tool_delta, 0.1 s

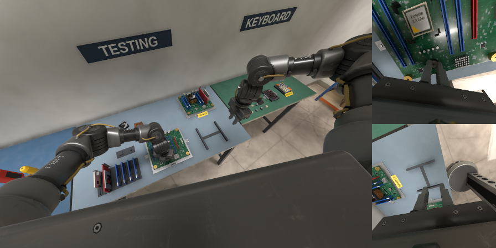R 251 545 384, 0 100 0, 33 0 -94, 28. L -124 773 245, 0 100 0, 99 0 -11, 13. Base. Camera 814, 0 84 55, 100 0 0

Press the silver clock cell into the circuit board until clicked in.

R500497501500500500500 L500499509500500500500 B500500500
